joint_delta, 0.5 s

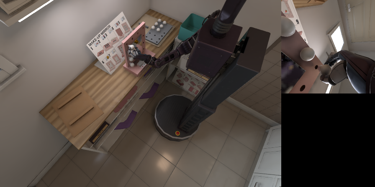R joints 19 15 -62 96 -105 -50 16, 493 29 1076, 79 -37 48, 33 93 18, 27, tips 14 19 104, 20 58 106, 6 59 105, -9 36 47, -18 35 42. Torso joints 779. Base. Camera 74 592 1817, 24 -36 -90, -87 -50 -4

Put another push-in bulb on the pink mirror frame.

R524494508472506509520485t502522494i498487497m500491497r500500500l500500500
